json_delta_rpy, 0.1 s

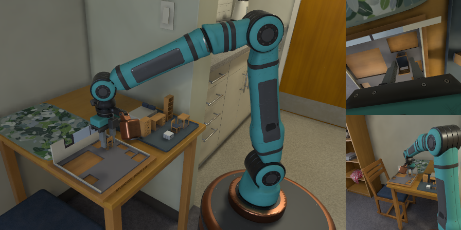R 455 523 797, 0 0 -100, 20 -98 0, 34. Camera -316 978 1395, 61 -63 -48, -70 -72 5

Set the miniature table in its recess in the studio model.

{"arm": {"position": {"x": 0.0, "y": 0.5, "z": 9.6}, "grip": 0.37}}
